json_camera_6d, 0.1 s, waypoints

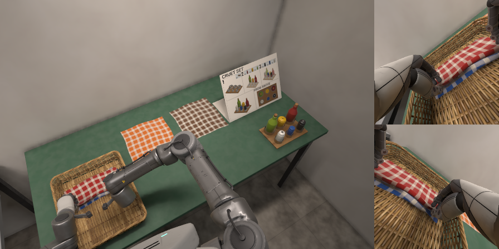R -344 299 1206, -11 45 89, -49 -80 35, 4, tips 17 41 134, 25 62 135, 7 61 135, -12 61 131. L -520 379 1144, -10 45 89, 49 80 -35, 11, tips 16 -37 134, 25 -64 135, 6 -64 135, -11 -64 131. Base. Camera 1165, -1 -63 -78
{"right": {"position": [-0.344, 0.299, 1.206], "rotation": [-0.868, 0.395, -0.302, -0.486, -0.803, 0.346], "gripper": 0.004, "thumb": [0.017, 0.041, 0.134], "index": [0.025, 0.062, 0.135], "middle": [0.007, 0.061, 0.135], "ring": [-0.012, 0.061, 0.131]}, "left": {"position": [-0.520, 0.379, 1.144], "rotation": [0.866, -0.398, 0.304, 0.489, 0.799, -0.348], "gripper": 0.011, "thumb": [0.016, -0.037, 0.134], "index": [0.025, -0.064, 0.135], "middle": [0.006, -0.064, 0.135], "ring": [-0.011, -0.064, 0.131]}, "base": [0.000, 0.000, 0.000]}

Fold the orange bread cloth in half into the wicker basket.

{"right": {"position": [-0.342, 0.302, 1.202], "rotation": [-0.868, 0.395, -0.301, -0.487, -0.796, 0.360], "gripper": 0.009, "thumb": [0.016, 0.037, 0.134], "index": [0.025, 0.064, 0.135], "middle": [0.007, 0.064, 0.135], "ring": [-0.012, 0.065, 0.131]}, "left": {"position": [-0.518, 0.382, 1.141], "rotation": [0.866, -0.401, 0.300, 0.492, 0.793, -0.359], "gripper": 0.015, "thumb": [0.016, -0.035, 0.134], "index": [0.025, -0.066, 0.135], "middle": [0.006, -0.066, 0.135], "ring": [-0.011, -0.068, 0.131]}, "base": [0.000, 0.001, 0.000]}
